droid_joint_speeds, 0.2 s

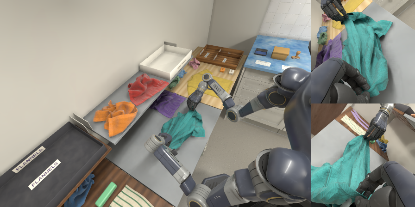R joints 23 32 7 70 50 -112 -95, 486 -251 134, 9 24 -97, 14 96 25, 0, tips 17 41 123, 22 56 126, 4 56 125, -13 50 121, -28 52 109. L joints 26 37 -40 76 58 -89 -71, 507 104 123, 6 0 -100, -4 100 0, 0, tips 15 -44 122, 21 -57 125, 4 -55 124, -13 -52 122, -27 -53 109. Torso joints 666. Base. Camera 250 497 978, 43 -56 -71, -84 -54 -8

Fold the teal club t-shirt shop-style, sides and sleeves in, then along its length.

[-0.04, -0.03, 0.01, 0.27, 0.01, -0.03, 0.19, 1.00, 0.000, 0.000, 0.000, 0.000, 0.000, 0.000, 0.000, 0.000, 0.000, 0.000, 0.000, 0.000, 0.000, 0.000, 0.000, 0.01, 0.00, 0.01, 0.23, -0.06, -0.04, 0.19, 1.00, 0.000, 0.000, 0.000, 0.000, 0.000, 0.000, 0.000, 0.000, 0.000, 0.000, 0.000, 0.000, 0.000, 0.000, 0.000, 0.000, 0.000, 0.000, 0.00]
